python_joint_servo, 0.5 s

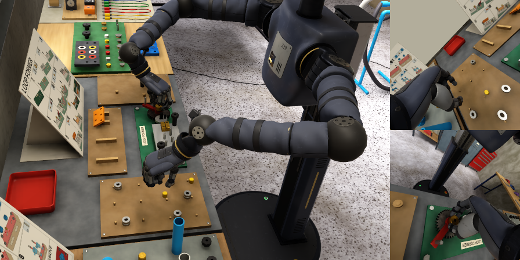R joints 88 28 -106 75 128 -86 -112, 488 -125 52, 0 -1 -100, -89 46 0, 18, tips 16 31 124, 24 62 124, 6 65 125, -10 40 63, -21 39 57. L joints 107 69 -119 107 70 -44 36, 555 333 111, -1 0 -100, -98 19 1, 19, tips 15 -23 124, 15 -71 126, 6 -44 74, -10 -41 66, -22 -39 60. Torso joints 713. Base. Camera 684 1109 890, -21 -77 -60, -97 21 8
right.servo_j([1.535, 0.485, -1.853, 1.308, 2.236, -1.494, -1.959])
right.gripper.move(0.018)
right.move_thumb(0.016, 0.031, 0.124)
right.move_index(0.024, 0.062, 0.124)
right.move_middle(0.006, 0.065, 0.125)
right.move_ring(-0.010, 0.040, 0.063)
right.move_little(-0.021, 0.039, 0.057)
left.servo_j([1.867, 1.207, -2.078, 1.865, 1.229, -0.764, 0.636])
left.gripper.move(0.019)
left.move_thumb(0.015, -0.023, 0.124)
left.move_index(0.015, -0.071, 0.126)
left.move_middle(0.006, -0.044, 0.074)
left.move_ring(-0.010, -0.041, 0.066)
left.move_little(-0.022, -0.039, 0.060)
torso.move(0.713)
base.move(0.000, 0.000, 0.000)

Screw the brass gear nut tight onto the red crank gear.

right.servo_j([1.536, 0.598, -1.853, 1.417, 2.273, -1.281, -1.697])
right.gripper.move(0.003)
right.move_thumb(0.017, 0.055, 0.115)
right.move_index(0.022, 0.052, 0.122)
right.move_middle(0.006, 0.051, 0.120)
right.move_ring(-0.010, 0.040, 0.058)
right.move_little(-0.021, 0.040, 0.053)
left.servo_j([1.865, 1.206, -2.080, 1.864, 1.226, -0.762, 0.638])
left.move_index(0.015, -0.071, 0.125)
left.move_ring(-0.010, -0.040, 0.066)
left.move_little(-0.021, -0.039, 0.060)
torso.move(0.714)
